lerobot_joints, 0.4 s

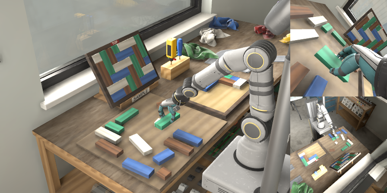R joints 3 0 7 135 -27 10 32, 445 29 84, 0 0 -100, 100 -5 0, 36, tips 13 15 104, 18 63 105, 3 64 105. Torso joints 481. Base. Camera -294 1040 959, 55 -65 -52, -78 -63 -3
{"j1.pos": 2.9, "j2.pos": -0.5, "j3.pos": 7.4, "j4.pos": 134.6, "j5.pos": -27.0, "j6.pos": 9.9, "j7.pos": 32.4, "grip.pos": 45, "thumb_x.pos": 12.9, "thumb_y.pos": 14.6, "thumb_z.pos": 104.4, "index_x.pos": 17.7, "index_y.pos": 63.3, "index_z.pos": 105.2, "middle_x.pos": 3.2, "middle_y.pos": 63.7, "middle_z.pos": 105.1, "t1.pos": 481.1, "forward.pos": 0.0, "left.pos": 0.0, "turn_left.pos": 0.0}

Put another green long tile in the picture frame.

{"j1.pos": 10.8, "j2.pos": 0.9, "j3.pos": 0.8, "j4.pos": 131.2, "j5.pos": -31.5, "j6.pos": 13.7, "j7.pos": 40.3, "grip.pos": 27, "thumb_x.pos": 13.8, "thumb_y.pos": 28.3, "thumb_z.pos": 102.1, "index_x.pos": 17.5, "index_y.pos": 54.2, "index_z.pos": 103.9, "middle_x.pos": 3.3, "middle_y.pos": 58.8, "middle_z.pos": 104.1, "t1.pos": 481.2, "forward.pos": 0.0, "left.pos": 0.1, "turn_left.pos": 0.0}
